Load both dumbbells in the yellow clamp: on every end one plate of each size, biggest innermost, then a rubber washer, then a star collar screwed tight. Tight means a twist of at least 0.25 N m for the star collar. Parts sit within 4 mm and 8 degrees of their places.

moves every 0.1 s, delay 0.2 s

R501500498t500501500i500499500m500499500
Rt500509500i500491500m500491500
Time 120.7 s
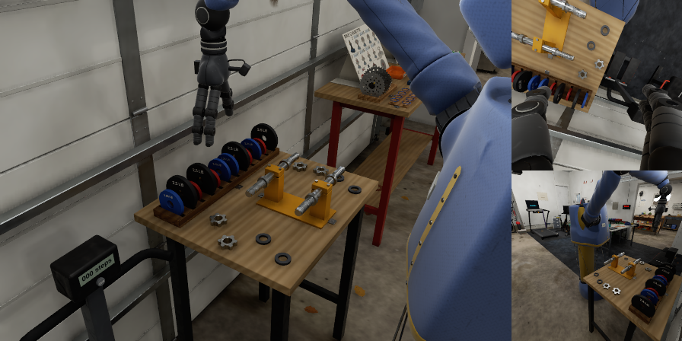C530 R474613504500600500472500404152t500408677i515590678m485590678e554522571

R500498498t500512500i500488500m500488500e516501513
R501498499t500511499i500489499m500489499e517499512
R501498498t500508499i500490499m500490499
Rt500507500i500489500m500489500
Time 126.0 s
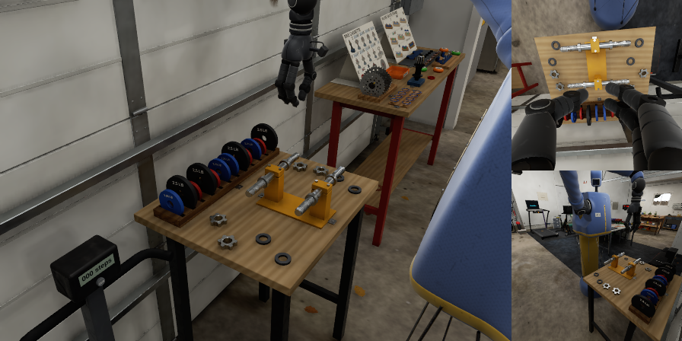C530 R531612551500600499431500428027t500474676i515524678m485524678e628506580

hold
hold
hold
hold
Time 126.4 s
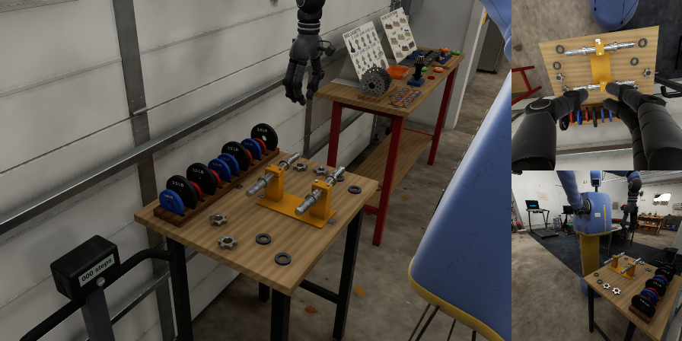C530 R533613552500600499430500429027t500474676i515524678m485524678e631506579

R490506496e510497500 B500500500
R476513495500499500500e495496496
R458522493500498500500e478506498
R447529492500497500500e467518502
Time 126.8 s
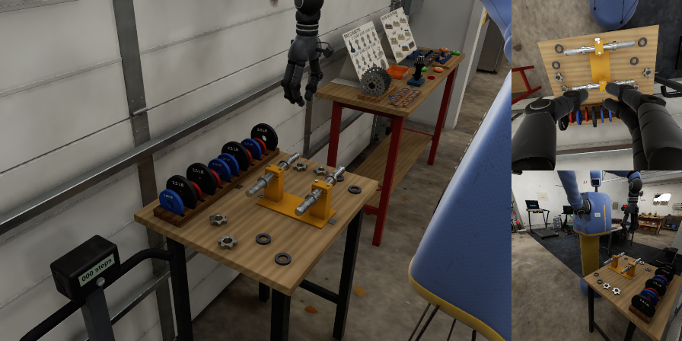C530 R529615551500600499430500429027t500474676i515524678m485524678e627503576

R441534492501497501500e460523501
R440535493501496501500e460525499
R440535492501495501500e459527496
R440535491501495501500e459528494
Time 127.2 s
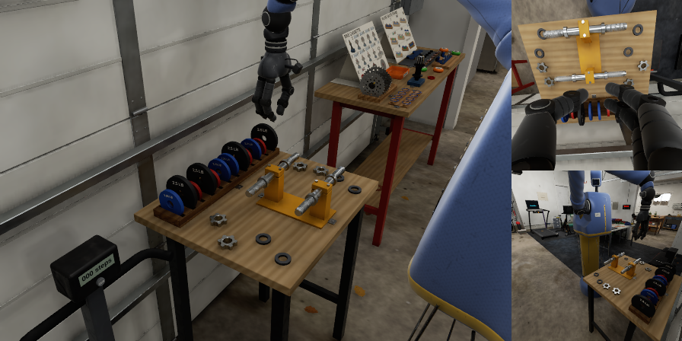C530 R506628549501600499433500425027t500474676i515524678m485524678e603509572

R440535491501496502500e461528493
R439535492500496502500e461530491
R441535493501496501500e463537492
R443534493501497501500
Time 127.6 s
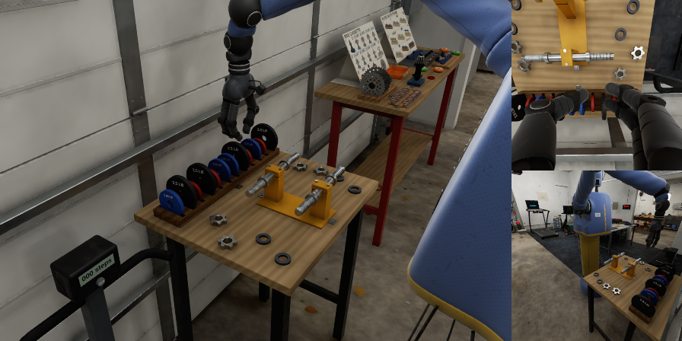C530 R481642546501600499438500421027t500474676i515524678m485524678e578519563

R443535493501497502500
R442535493501497502500
R445534493
R451530493501498501500
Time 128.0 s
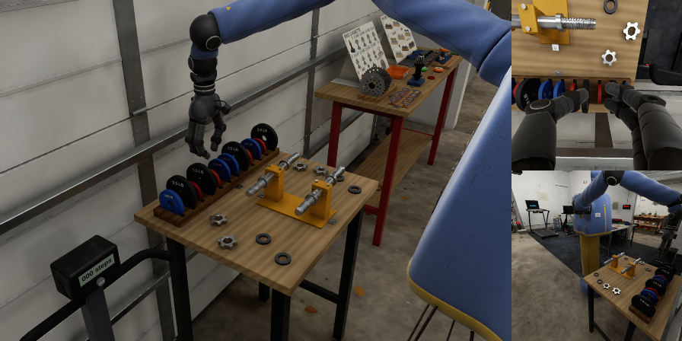C530 R457656544501600499442500418027t500474676i515524678m485524678e557535552

R466525496e482523487
R480518497
R492511500
R498505500
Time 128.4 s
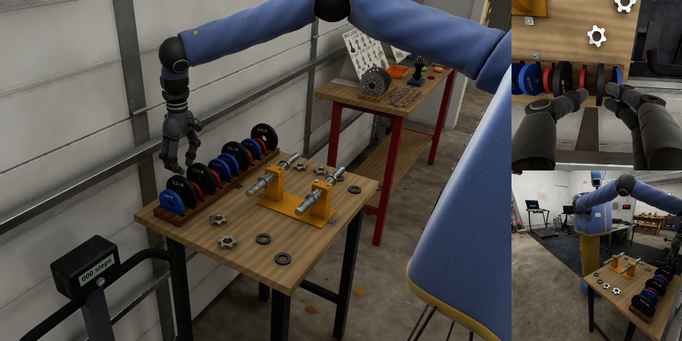C530 R442666542501600499444500417027t500474676i515524678m485524678e545544541

R500502500
hold
R499501498
hold
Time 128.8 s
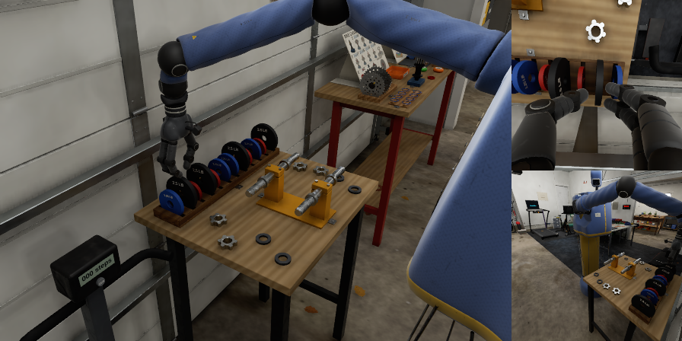C530 R441668542500600500444500417027t500474676i515524678m485524678e543546540

hold
hold
hold
hold
R500501499
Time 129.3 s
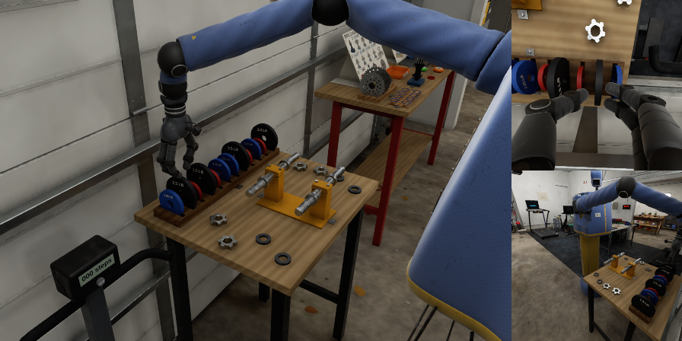C530 R441668542500600500444500417027t500474676i515524678m485524678e543546540

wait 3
R498505498
R496511498
R497519498
R499522499
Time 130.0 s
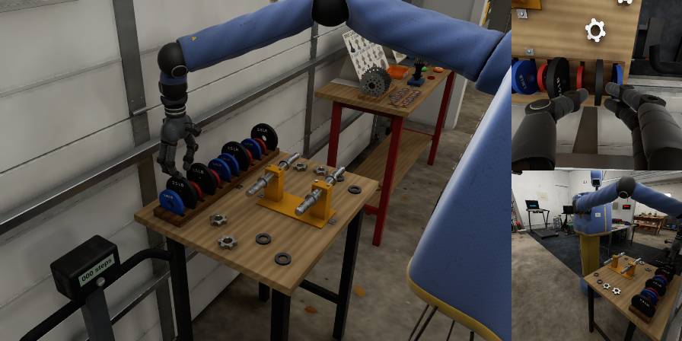C530 R441669542500600500444500417027t500474676i515524678m485524678e543547540

R500521499
R500517499t500504500i500496500m500496500
R500511499t500505500i500495500m500495500
R499505499
